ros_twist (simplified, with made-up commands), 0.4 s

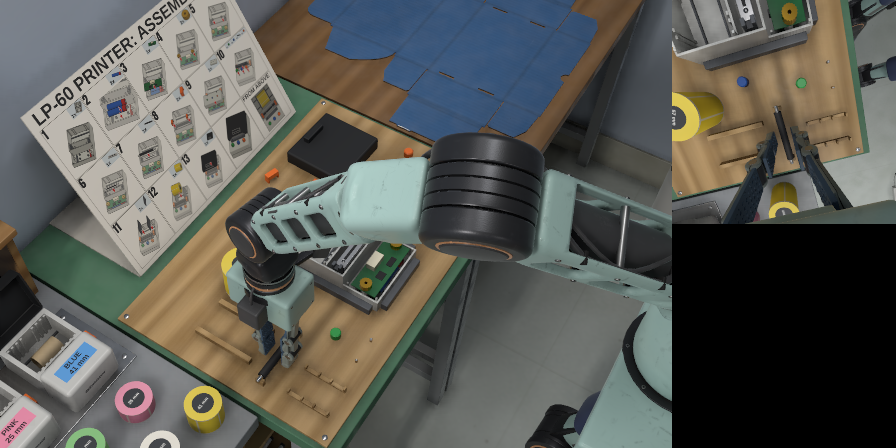R 506 165 33, 0 0 -100, -100 1 0, 26. Base. Camera 120 628 1093, 32 -52 -79, -85 -53 0

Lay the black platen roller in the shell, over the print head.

twist: {linear: {x: -0.001, y: 0.000, z: -0.007}, angular: {x: 0.01, y: -0.02, z: 0.00}}
gripper: {position: 0.000}
cmd_vel: {linear: {x: 0.000, y: 0.000}, angular: {z: 0.000}}
